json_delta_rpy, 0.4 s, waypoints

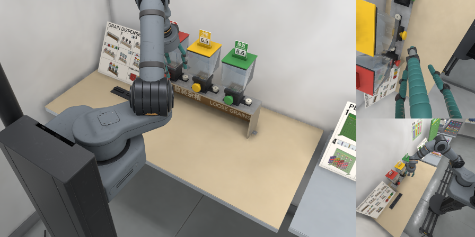R 622 146 357, 28 -2 -96, -47 -87 -12, 80. Base. Camera -329 -513 1164, 60 40 -69, 55 -83 -1

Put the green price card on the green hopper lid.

{"done": true}
